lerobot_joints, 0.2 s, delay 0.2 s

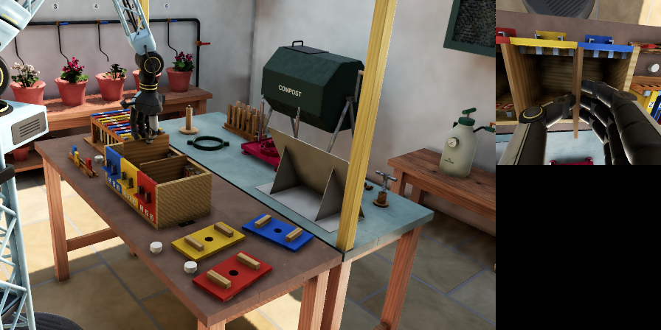R joints 28 34 -4 124 20 23 -103, 528 -256 217, 6 8 -100, 60 79 10, 2, tips 0 -15 175, 30 11 178, 0 11 178, -30 11 178. Torso joints 617. Base. Camera -967 -970 832, 90 20 -40, 25 -97 7
{"j1.pos": 28.2, "j2.pos": 34.2, "j3.pos": -4.0, "j4.pos": 123.6, "j5.pos": 20.3, "j6.pos": 23.0, "j7.pos": -103.0, "grip.pos": 1, "thumb_x.pos": 0.0, "thumb_y.pos": -14.8, "thumb_z.pos": 175.1, "index_x.pos": 30.3, "index_y.pos": 10.6, "index_z.pos": 177.6, "middle_x.pos": 0.0, "middle_y.pos": 10.6, "middle_z.pos": 177.8, "ring_x.pos": -30.3, "ring_y.pos": 10.7, "ring_z.pos": 177.6, "t1.pos": 616.7, "forward.pos": 0.0, "left.pos": 0.0, "turn_left.pos": 0.0}

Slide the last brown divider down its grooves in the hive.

{"j1.pos": 29.7, "j2.pos": 37.5, "j3.pos": -2.2, "j4.pos": 123.4, "j5.pos": 20.9, "j6.pos": 19.7, "j7.pos": -104.1, "grip.pos": 0, "thumb_x.pos": 0.0, "thumb_y.pos": 0.6, "thumb_z.pos": 168.2, "index_x.pos": 30.3, "index_y.pos": 3.3, "index_z.pos": 174.5, "middle_x.pos": 0.0, "middle_y.pos": 3.0, "middle_z.pos": 174.5, "ring_x.pos": -30.3, "ring_y.pos": 2.9, "ring_z.pos": 174.6, "t1.pos": 617.2, "forward.pos": 0.0, "left.pos": 0.0, "turn_left.pos": 0.0}
